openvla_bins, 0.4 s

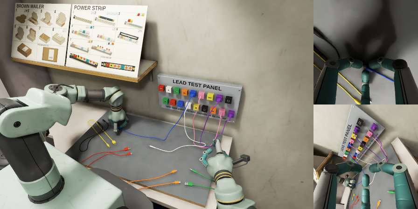R 223 166 830, 4 -45 89, 5 89 45, 19, tips 0 -18 133, 15 8 133, -15 9 133. L -220 139 1216, -5 79 61, 88 -25 39, 17, tips 0 17 132, 14 -8 132, -14 -9 132. Base. Camera 799, -6 -83 -56

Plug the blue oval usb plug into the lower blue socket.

128 128 128 128 128 128 35 128 128 128 128 128 128 128 128 128 128 128 128 128 128 128 20 128 125 128 125 130 129 131 130 129 128 128 128
